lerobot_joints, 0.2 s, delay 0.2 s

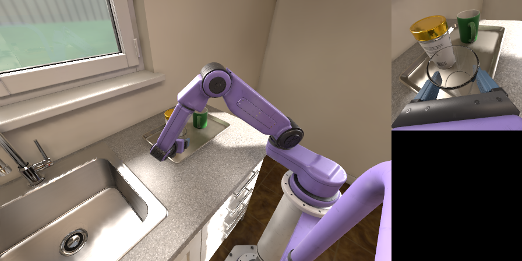R joints 9 -59 48 102 -62 71 -30, 490 120 966, 48 -72 -50, -83 -56 0, 78. Camera 40 477 1441, 56 -58 -60, -72 -69 0
{"j1.pos": 9.0, "j2.pos": -58.5, "j3.pos": 48.0, "j4.pos": 102.5, "j5.pos": -61.6, "j6.pos": 71.2, "j7.pos": -30.2, "grip.pos": 83}

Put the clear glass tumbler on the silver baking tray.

{"j1.pos": 9.1, "j2.pos": -58.7, "j3.pos": 49.7, "j4.pos": 102.3, "j5.pos": -62.2, "j6.pos": 70.2, "j7.pos": -28.4, "grip.pos": 100}
